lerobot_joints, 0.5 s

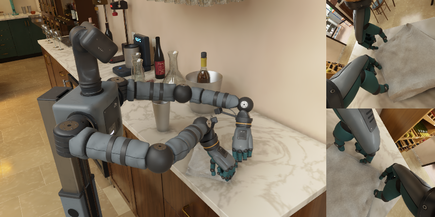R joints 84 7 -94 80 -123 83 -90, 497 40 20, -16 5 -99, 96 -22 -17, 22, tips 15 21 124, 15 72 126, 6 44 74, -10 40 66, -21 39 59. L joints 81 20 -81 34 107 -82 -84, 556 152 20, 2 17 -99, 7 98 17, 34, tips 15 -12 124, 15 -80 125, 7 -44 74, -10 -40 66, -22 -39 59. Torso joints 779. Camera 509 -784 716, -23 86 -45, 97 23 -6
{"right_j1.pos": 84.1, "right_j2.pos": 7.1, "right_j3.pos": -94.3, "right_j4.pos": 80.1, "right_j5.pos": -122.6, "right_j6.pos": 82.7, "right_j7.pos": -90.0, "right_grip.pos": 23, "right_thumb_x.pos": 15.0, "right_thumb_y.pos": 21.1, "right_thumb_z.pos": 124.3, "right_index_x.pos": 15.1, "right_index_y.pos": 72.4, "right_index_z.pos": 125.6, "right_middle_x.pos": 6.5, "right_middle_y.pos": 43.8, "right_middle_z.pos": 74.0, "right_ring_x.pos": -9.6, "right_ring_y.pos": 40.1, "right_ring_z.pos": 66.0, "right_little_x.pos": -21.5, "right_little_y.pos": 39.3, "right_little_z.pos": 59.3, "left_j1.pos": 81.1, "left_j2.pos": 20.3, "left_j3.pos": -80.8, "left_j4.pos": 34.1, "left_j5.pos": 107.5, "left_j6.pos": -82.1, "left_j7.pos": -83.7, "left_grip.pos": 36, "left_thumb_x.pos": 15.0, "left_thumb_y.pos": -12.3, "left_thumb_z.pos": 124.5, "left_index_x.pos": 15.0, "left_index_y.pos": -79.6, "left_index_z.pos": 125.2, "left_middle_x.pos": 6.6, "left_middle_y.pos": -43.6, "left_middle_z.pos": 74.0, "left_ring_x.pos": -9.7, "left_ring_y.pos": -40.3, "left_ring_z.pos": 65.9, "left_little_x.pos": -21.6, "left_little_y.pos": -39.0, "left_little_z.pos": 59.1, "t1.pos": 778.7}

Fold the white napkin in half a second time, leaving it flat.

{"right_j1.pos": 84.1, "right_j2.pos": 7.0, "right_j3.pos": -94.3, "right_j4.pos": 80.0, "right_j5.pos": -122.5, "right_j6.pos": 82.7, "right_j7.pos": -90.1, "right_grip.pos": 23, "right_thumb_x.pos": 14.9, "right_thumb_y.pos": 21.3, "right_thumb_z.pos": 124.3, "right_index_x.pos": 15.1, "right_index_y.pos": 72.4, "right_index_z.pos": 124.6, "right_middle_x.pos": 6.4, "right_middle_y.pos": 43.7, "right_middle_z.pos": 73.3, "right_ring_x.pos": -9.6, "right_ring_y.pos": 40.0, "right_ring_z.pos": 66.0, "right_little_x.pos": -21.3, "right_little_y.pos": 38.9, "right_little_z.pos": 59.5, "left_j1.pos": 80.9, "left_j2.pos": 20.2, "left_j3.pos": -80.8, "left_j4.pos": 35.8, "left_j5.pos": 107.1, "left_j6.pos": -81.5, "left_j7.pos": -82.1, "left_grip.pos": 37, "left_thumb_x.pos": 15.2, "left_thumb_y.pos": -12.3, "left_thumb_z.pos": 124.5, "left_index_x.pos": 15.0, "left_index_y.pos": -81.8, "left_index_z.pos": 125.4, "left_middle_x.pos": 6.6, "left_middle_y.pos": -43.8, "left_middle_z.pos": 73.3, "left_ring_x.pos": -9.8, "left_ring_y.pos": -40.4, "left_ring_z.pos": 65.4, "left_little_x.pos": -20.6, "left_little_y.pos": -39.6, "left_little_z.pos": 59.6, "t1.pos": 778.5}
